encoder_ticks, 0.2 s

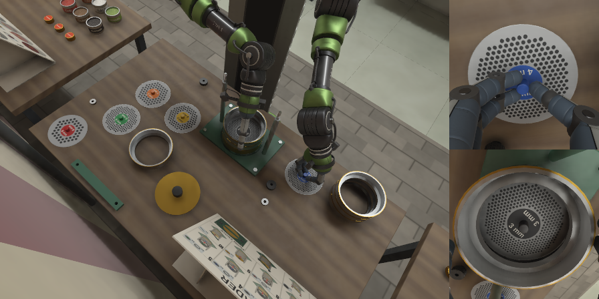R joints -63 -10 99 -34 -66 -118, 294 75 90, 0 2 -100, -99 -17 -1, 126, tips 0 -86 139, 12 83 141, -12 83 142. L joints 9 -19 94 -36 -51 -117, 352 316 19, 0 0 -100, 58 82 0, 7, tips 0 14 145, 12 -11 147, -12 -10 147. Torso joints 752. Base. Camera 788 147 851, -45 -12 -89, -35 93 6
1331,1935,3171,1659,1303,702,126,0,-86,139,12,83,141,-12,83,142,2151,1830,3120,1634,1469,716,7,0,14,145,12,-11,147,-12,-10,147,752,0,0,2048

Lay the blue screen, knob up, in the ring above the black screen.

1332,1934,3186,1663,1291,692,126,0,-87,139,12,85,140,-12,85,140,2151,1830,3122,1634,1468,715,2,0,13,145,12,-6,147,-12,-5,147,751,0,0,2048
